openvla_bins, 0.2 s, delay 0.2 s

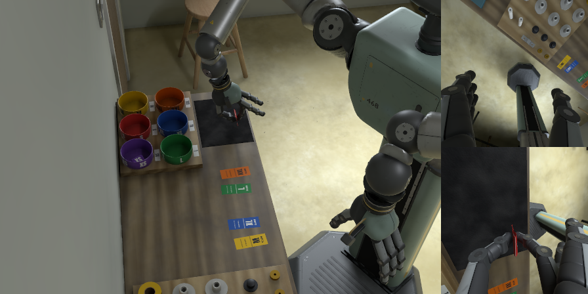R 50 -99 1848, 30 61 73, 94 -31 -12, 0, tips 0 -11 146, 23 89 140, 0 6 149, -23 85 143. L 290 201 1152, 0 67 74, -65 -57 51, 126, tips 0 76 145, 23 -74 147, 0 -74 147, -23 -74 147. Base. Camera 2172, 0 -67 -74

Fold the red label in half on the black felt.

122 129 139 128 129 127 0 128 128 128 128 126 128 128 128 128 128 128 128 128 128 128 128 128 128 255 128 128 128 128 128 128 128 128 128 128 128 128 128 128 128
